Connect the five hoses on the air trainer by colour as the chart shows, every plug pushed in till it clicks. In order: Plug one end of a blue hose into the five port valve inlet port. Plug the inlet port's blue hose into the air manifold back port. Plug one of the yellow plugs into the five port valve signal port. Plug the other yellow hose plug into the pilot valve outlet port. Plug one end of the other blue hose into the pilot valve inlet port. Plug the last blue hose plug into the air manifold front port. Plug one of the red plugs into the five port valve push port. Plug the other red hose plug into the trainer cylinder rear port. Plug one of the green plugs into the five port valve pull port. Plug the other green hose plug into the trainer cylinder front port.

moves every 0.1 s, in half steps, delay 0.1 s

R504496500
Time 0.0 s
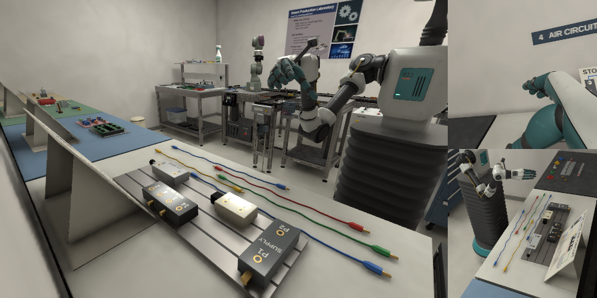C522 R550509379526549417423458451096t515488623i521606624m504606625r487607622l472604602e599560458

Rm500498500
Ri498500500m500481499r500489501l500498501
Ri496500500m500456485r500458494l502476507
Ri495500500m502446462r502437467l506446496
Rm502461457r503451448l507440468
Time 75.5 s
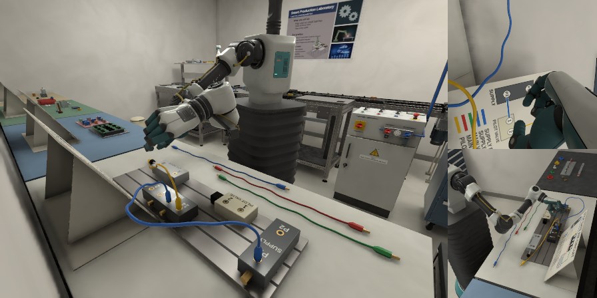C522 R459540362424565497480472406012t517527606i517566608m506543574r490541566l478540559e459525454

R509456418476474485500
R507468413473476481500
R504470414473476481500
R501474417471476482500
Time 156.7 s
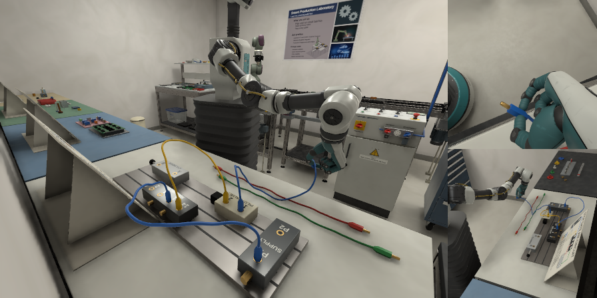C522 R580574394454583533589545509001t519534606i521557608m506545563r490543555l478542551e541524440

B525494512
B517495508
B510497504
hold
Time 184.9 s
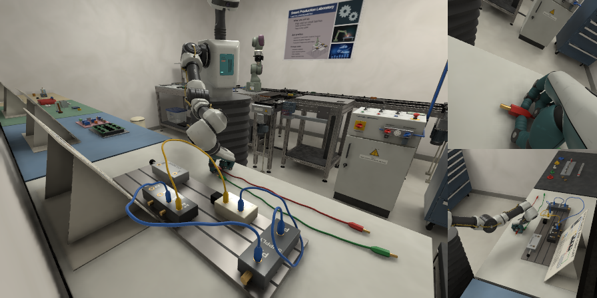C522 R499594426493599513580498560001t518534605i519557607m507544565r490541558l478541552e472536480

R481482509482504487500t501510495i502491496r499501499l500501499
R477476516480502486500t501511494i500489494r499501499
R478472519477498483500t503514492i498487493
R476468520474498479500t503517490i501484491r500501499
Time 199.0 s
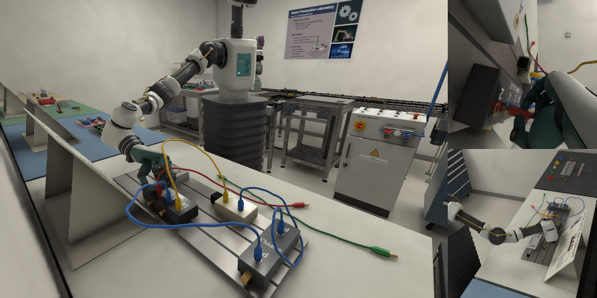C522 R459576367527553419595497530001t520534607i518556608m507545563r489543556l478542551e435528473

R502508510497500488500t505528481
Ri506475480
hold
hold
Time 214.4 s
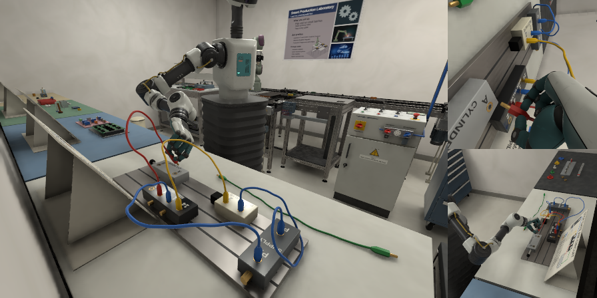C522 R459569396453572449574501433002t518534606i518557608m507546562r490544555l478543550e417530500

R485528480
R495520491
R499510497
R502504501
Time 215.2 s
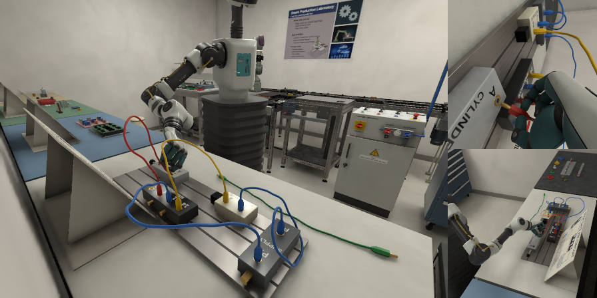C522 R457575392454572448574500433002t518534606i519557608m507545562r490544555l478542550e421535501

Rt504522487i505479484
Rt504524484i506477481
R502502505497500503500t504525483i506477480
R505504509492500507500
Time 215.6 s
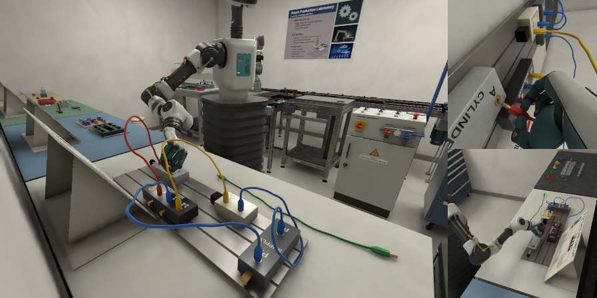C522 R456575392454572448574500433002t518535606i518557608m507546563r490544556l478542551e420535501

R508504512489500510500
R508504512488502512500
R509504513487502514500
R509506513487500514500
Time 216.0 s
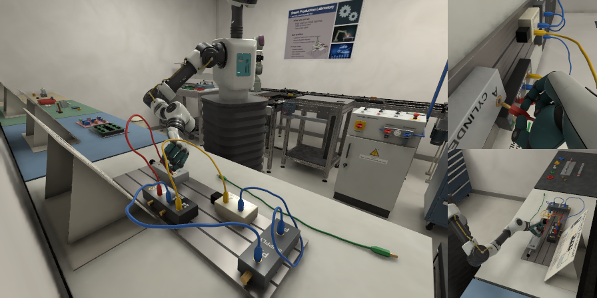C522 R457574394449564443574500433001t518535606i518557608m507546563r490544556l478542551e424541505

R508508510489500510500
R505508509
R505508509
R505510509
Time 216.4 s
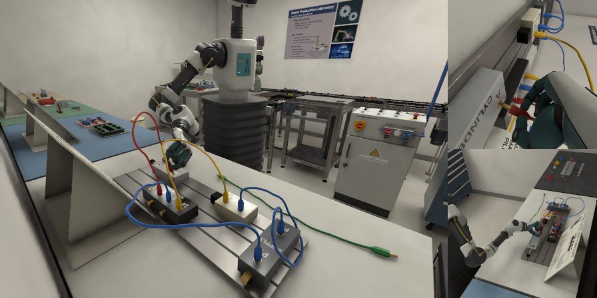C522 R458574395446557438575499433001t517535606i518557608m507546563r490544556l478542551e426544508

R505508509
R505508509
R506506507
hold
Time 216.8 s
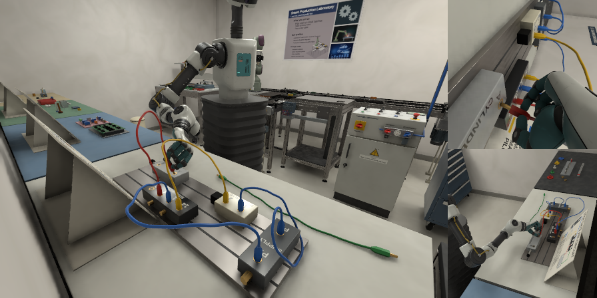C522 R459574396446557439575499433001t517535606i518557608m507546563r490544556l478542551e426545509

R505500503t505523485i506477482
Ri506477481
Rt505525483i506476480
hold
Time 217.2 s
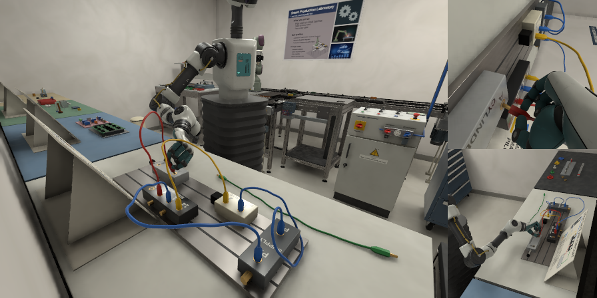C522 R459575396445557439575500433001t518535606i518557608m507546563r490544556l478542551e427545509

hold
R505502504t504522486i505478482
R508504506t504520487i505480484
R511504509t504519489i505481485
R513504510t504518489i504482486
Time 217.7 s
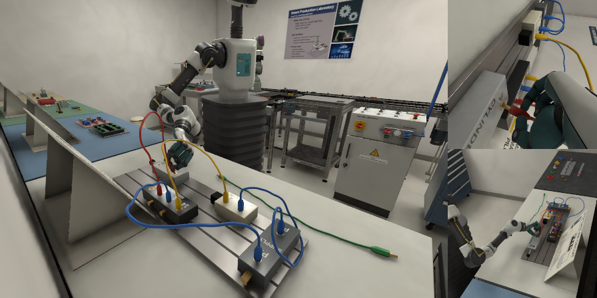C522 R460575396445557439575500433002t517535606i518557608m507546563r490544556l478542551e427546509

R512504512t504518490i504482487
R510506511t505517490i504483487
R509506509
Rt504519488i504482488
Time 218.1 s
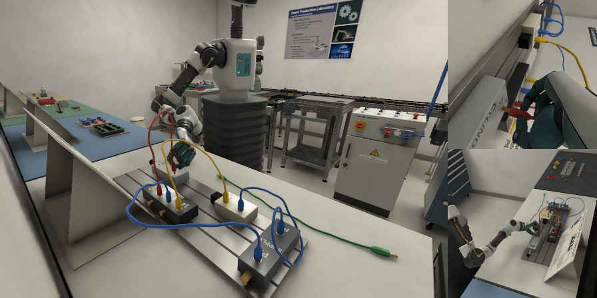C522 R461575398445557438575500433002t516534607i518557608m507546563r490544556l478542551e428547510

R505502504
hold
hold
hold
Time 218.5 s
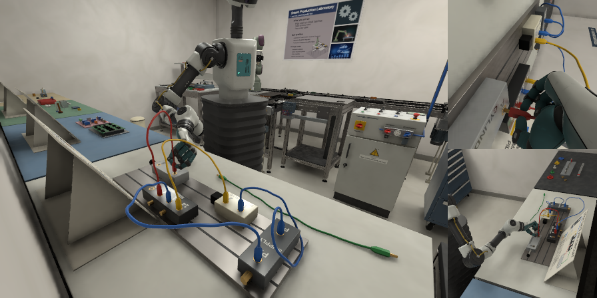C522 R462575398445557439575500433003t516534607i518557609m507546563r490544556l478542551e429547511

R501504503501500494500t504522486i505480486r500499500
R500506500501500487500t505527481i506476481
R500510500501500489500t505527480i506475480
R501512503499500493500t506528480
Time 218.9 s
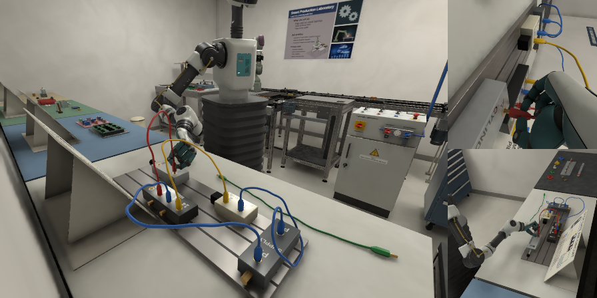C522 R461575398448559438575496434002t515534607i518557608m507546563r490543556l478542551e427545510

Rt506528479
Ri506474480
hold
hold
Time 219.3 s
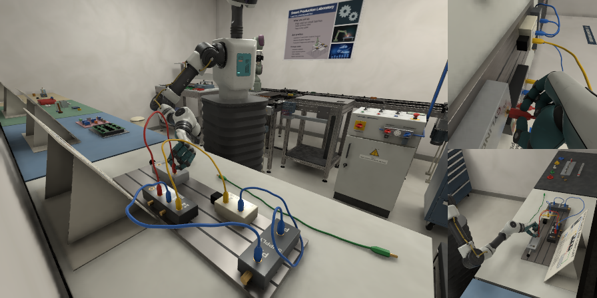C522 R461576398450560438575494434002t515534608i518557609m507546563r490543556l478542551e426545511

R501508498498500495500
R500512496493500490500
R497518497492502490500
R497524497493502490500
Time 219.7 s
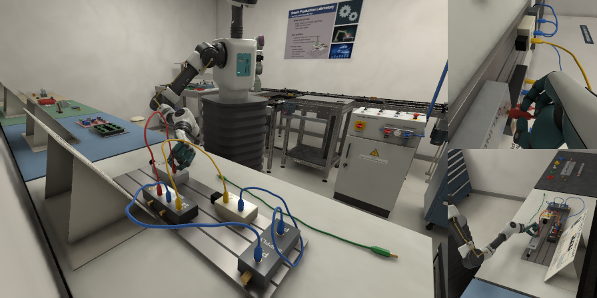C522 R461576398452559435575489434002t515534608i519557609m507546563r490543556l478542551e426545512

R497528497495502491500
R498530495497500492500
R498528495
hold
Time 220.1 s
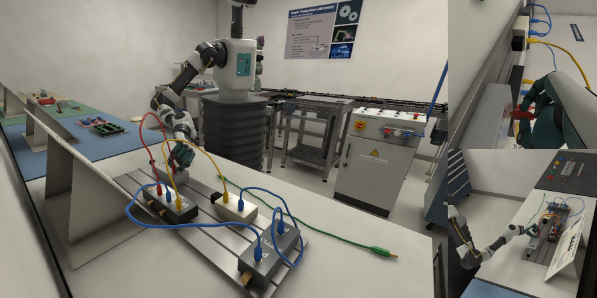C522 R462578398455559433574483435002t510535607i519558609m507546563r490543556l478542551e426545513

hold
R496520494
hold
R497514497
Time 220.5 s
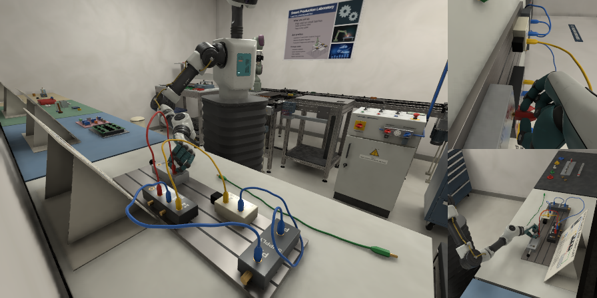C522 R462579398455559433574482435002t510535607i519558609m507546563r490543556l478542551e426545513

R498498499500502500500
R500484504500500500500
R506478511
R512474517t510528479i506473478
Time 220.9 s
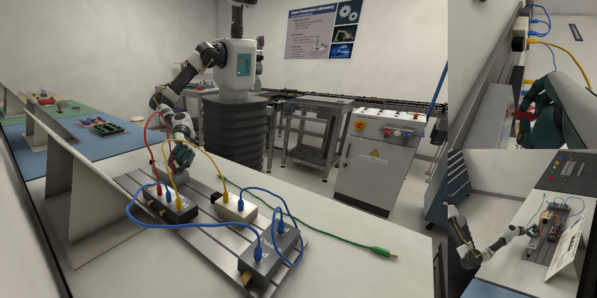C522 R461578398455559433574483435002t512535607i519557609m507546563r490543556l478542551e422542513

R517474521
R519478522
hold
Rt508525483i506476482m500500499r499501499
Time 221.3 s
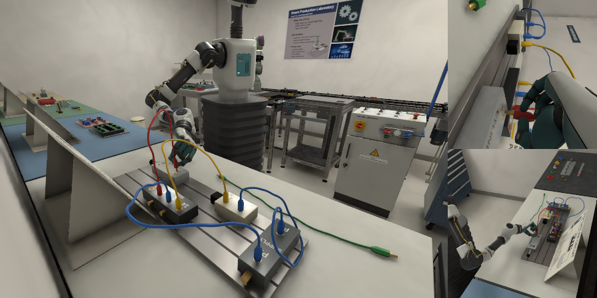C522 R464574402456559432574482435002t513535608i519557610m507546563r490543556l478542551e421540514

Rt507521487i504479486m500500498r499501498l500501499
Rt506517490i503483489
Rt505516490i503484490
Rm500500501r500500501
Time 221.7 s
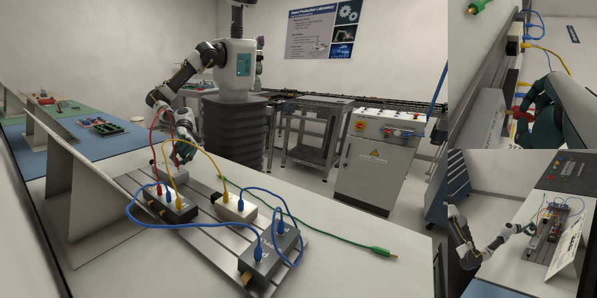C522 R463574402456559433574482435002t514534608i519556610m507546561r490544554l478543550e421540514

hold
R504496500
R504496500t505517491l500499501
hold
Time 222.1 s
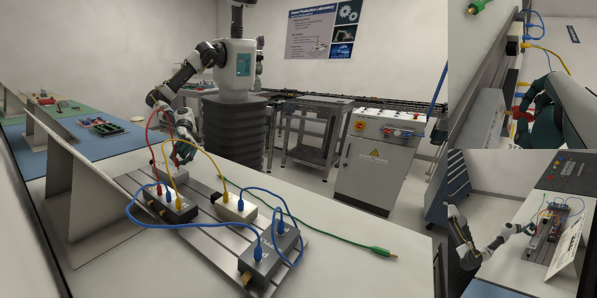C522 R464574402456559433574482435002t514534608i519556610m507546562r490544555l478543550e421540514

hold
R500496496508500506500t504514493i501487492
R500494491517502510500t501505497i500495497
R501492487522502515500t500499500i500501500
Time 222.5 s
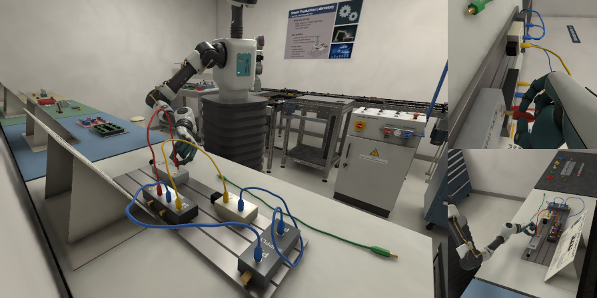C522 R463574402454560435574486435001t514534608i522556610m507546562r490544556l477542551e422541512

R501496487523500513500t500496500i499503500
R502498492516500509500t500494501i499505500
R500498496t501492499i498511499m500499505r500500503l500500502
R501500498502500501500t503496499i498508498m500498507r500498506l501498505
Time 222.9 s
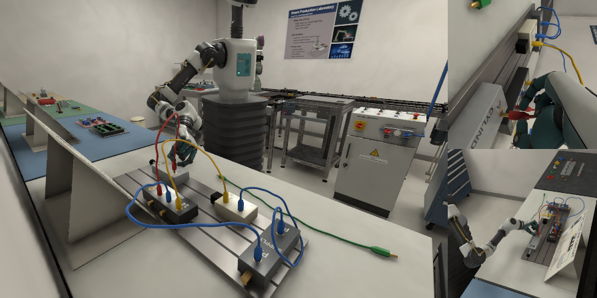C522 R463574400449564443574500433009t514529608i520560610m507545562r490543556l477542551e425543508

R499500497t503499499m500499508r501496505l502497505
R497504497t502501499i499501499m500500506r500498505l501498505
R494508493i499500500m500500505r500501503l500500503
R493510490r500501503l500500503
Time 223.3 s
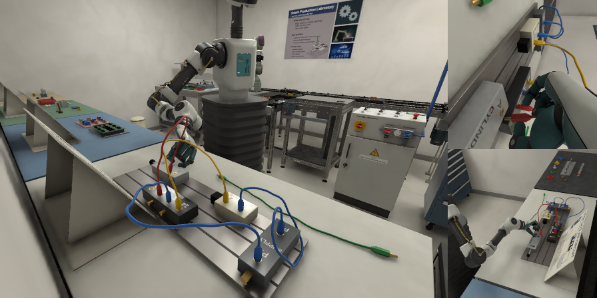C522 R462574399449565443575500433013t517527606i518567608m507544572r490540563l479539557e425543508

R493508490t500501500r500500502
R498504495
Rr500499501
hold
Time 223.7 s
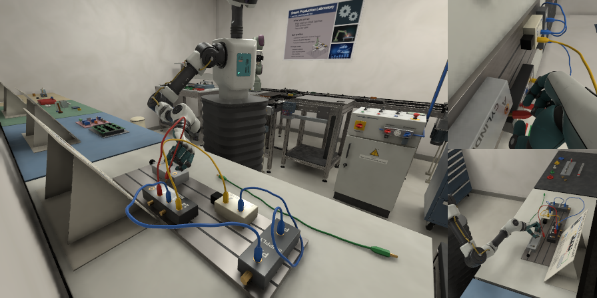C522 R460576397449565443575500433013t517528606i517567608m507544574r490541565l478539559e425543508

hold
Rt501504500i501495500
R501498498
Rt500504500i500495500
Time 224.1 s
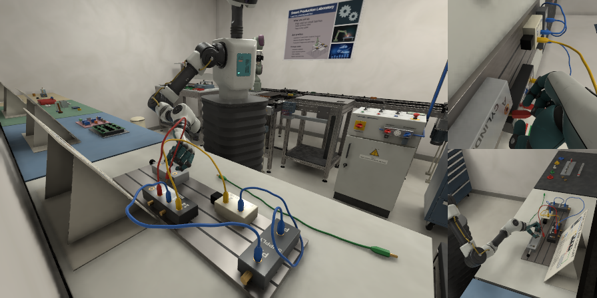C522 R461576397449565443575500433009t517530606i518564608m507544574r490540566l478539559e425543508

Ri500495500
Ri501495500
Rt500502500i501495500
Rt500503500i500495500
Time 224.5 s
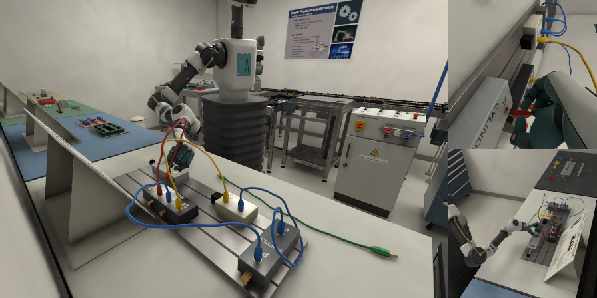C522 R460576397449565443575500433003t517533606i519558608m507544574r490540566l478539559e425543508

Rt500503500i500495500
Rt500503500i500495499
Rt500503500i501495499
Rt500503500i501495499
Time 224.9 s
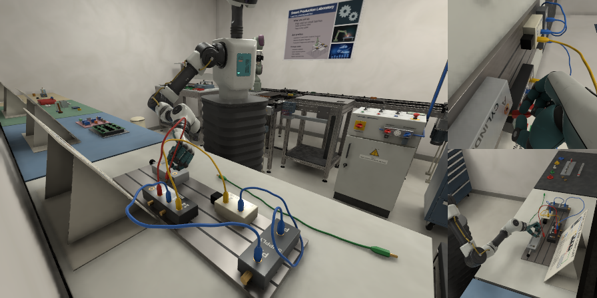C522 R460576397449565443575500433000t517536607i519552608m507544574r490540566l478539559e425543508

Rt500504500
Rt500505500i500497499
Rt500491500i498515500
R502498501499500502500t500487498i498520499
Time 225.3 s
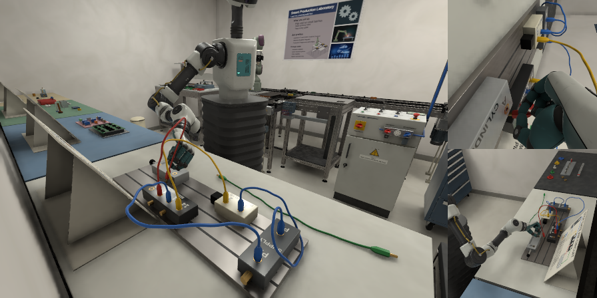C522 R460576397449565443575500433000t517537607i519553608m507544574r490540566l478539559e425543508

R503498499t500487499
R502498496499500502500
R503498493497500503500
R502500490496500505500
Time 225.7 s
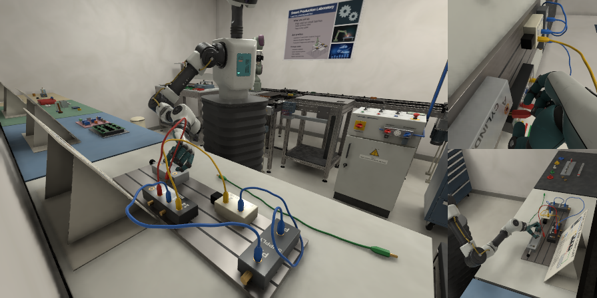C522 R460576396448563442575500433017t517525606i517570607m507544574r490540566l478539559e426544508

R503500488496500505500
R501500487496500505500
R501500487494500504500
R501500487494500504500
